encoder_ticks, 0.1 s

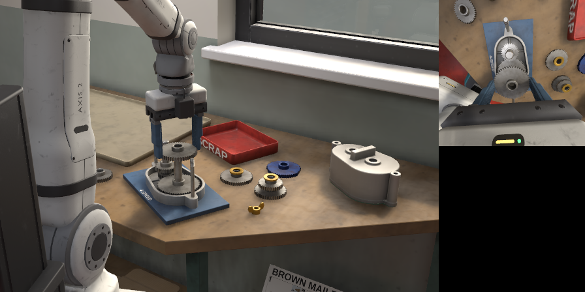R joints 11 3 123 0 53 -51, 435 -72 116, 0 0 -100, 65 -76 0, 74. Torso joints 342. Camera -571 -336 573, 90 16 -40, 18 -98 0
2172,2087,3449,2049,2655,1465,74,342

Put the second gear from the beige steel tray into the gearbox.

2172,2100,3462,2048,2630,1465,64,342
